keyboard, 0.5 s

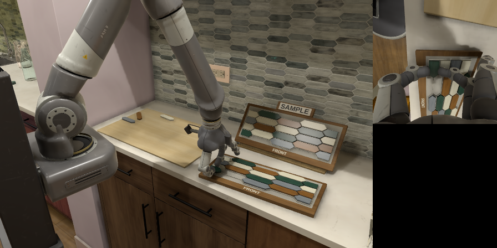R 78 593 888, 7 99 10, 55 -13 82, 16, tips 0 -23 158, 30 111 168, 0 17 160, -30 111 167. Base. Camera 620, -1 43 90, 100 3 0

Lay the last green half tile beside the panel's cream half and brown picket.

> f4 x15
